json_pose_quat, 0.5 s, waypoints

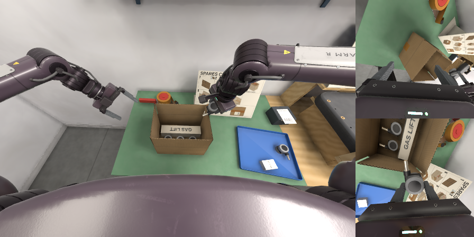R 470 -171 1056, 32 -1 -95, 88 38 29, 49. L 463 240 1044, -2 -58 -82, 48 -72 50, 110. Base. Head 0 57. Camera 126 1 1491, 54 0 -84, 0 -100 0
{"right": {"position": [0.470, -0.171, 1.056], "rotation": [0.141, 0.551, 0.818, 0.085], "gripper": 0.049}, "left": {"position": [0.463, 0.240, 1.044], "rotation": [0.291, 0.925, 0.232, -0.083], "gripper": 0.110}, "base": [0.000, 0.000, 0.000], "head": [-0.001, 1.000]}

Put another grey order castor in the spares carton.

{"right": {"position": [0.478, 0.026, 1.044], "rotation": [0.126, 0.693, 0.700, 0.115], "gripper": 0.039}, "left": {"position": [0.463, 0.241, 1.044]}}
